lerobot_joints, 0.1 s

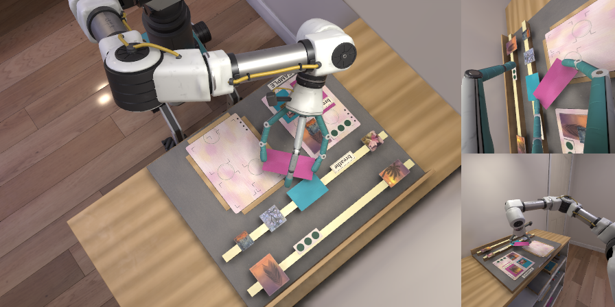R joints 138 8 -102 85 -104 105 113, 707 -23 95, 51 -48 -71, -51 50 -70, 116, tips 0 -61 199, 59 31 200, -59 31 200. Torso joints 111. Base. Camera 860 -271 997, -27 16 -95, 52 85 0
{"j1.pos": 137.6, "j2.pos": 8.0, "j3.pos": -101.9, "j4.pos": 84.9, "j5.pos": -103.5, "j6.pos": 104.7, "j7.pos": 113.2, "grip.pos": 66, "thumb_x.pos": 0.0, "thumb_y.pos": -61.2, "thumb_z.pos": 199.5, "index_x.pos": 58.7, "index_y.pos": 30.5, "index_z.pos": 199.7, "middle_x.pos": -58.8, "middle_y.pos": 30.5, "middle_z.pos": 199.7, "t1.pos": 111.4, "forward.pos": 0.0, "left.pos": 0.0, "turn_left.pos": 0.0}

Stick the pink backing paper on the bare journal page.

{"j1.pos": 139.2, "j2.pos": 6.6, "j3.pos": -106.1, "j4.pos": 84.6, "j5.pos": -95.7, "j6.pos": 108.3, "j7.pos": 124.1, "grip.pos": 58, "thumb_x.pos": 0.0, "thumb_y.pos": -61.6, "thumb_z.pos": 199.9, "index_x.pos": 50.7, "index_y.pos": 29.7, "index_z.pos": 200.1, "middle_x.pos": -50.9, "middle_y.pos": 29.7, "middle_z.pos": 200.1, "t1.pos": 116.0, "forward.pos": 0.1, "left.pos": 0.0, "turn_left.pos": 0.0}
